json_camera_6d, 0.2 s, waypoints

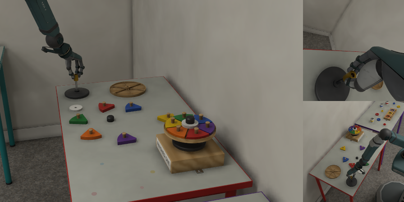R -364 -123 1875, 2 90 43, 57 -36 74, 14, tips 15 31 124, 23 60 125, 6 61 125. Base. Camera 761, 0 -91 -41
{"arm": {"position": [-0.364, -0.123, 1.875], "rotation": [-0.824, -0.230, 0.518, 0.567, -0.359, 0.741], "gripper": 0.014, "thumb": [0.015, 0.031, 0.124], "index": [0.023, 0.060, 0.125], "middle": [0.006, 0.061, 0.125]}, "base": [0.000, 0.000, 0.000]}

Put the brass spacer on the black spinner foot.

{"arm": {"position": [-0.363, -0.102, 1.884], "rotation": [-0.824, -0.232, 0.517, 0.567, -0.360, 0.741], "gripper": 0.000, "thumb": [0.016, 0.041, 0.121], "index": [0.022, 0.054, 0.123], "middle": [0.006, 0.056, 0.123]}, "base": [0.000, 0.000, 0.000]}
